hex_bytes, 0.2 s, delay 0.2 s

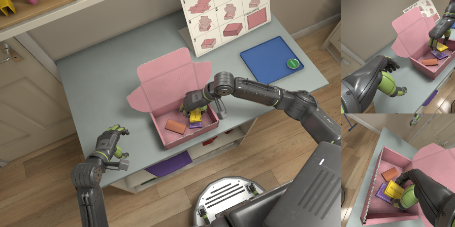R 10 944 384, 2 100 0, -100 1 -7, 40, tips 15 15 124, 24 70 126, 6 70 125, -10 42 56, -22 42 51. L -237 840 235, 24 96 15, 7 14 -99, 62, tips 15 -8 124, 21 -85 126, 4 -86 125, -12 -85 121, -27 -88 109. Base. Camera 1867, -8 92 38, 100 9 0

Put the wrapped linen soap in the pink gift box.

8007FE88A7F07ED7F5BC380080080080080080080080080080080080080080080080080080080080080059C800800800800800800800800800800800800800800800800800800
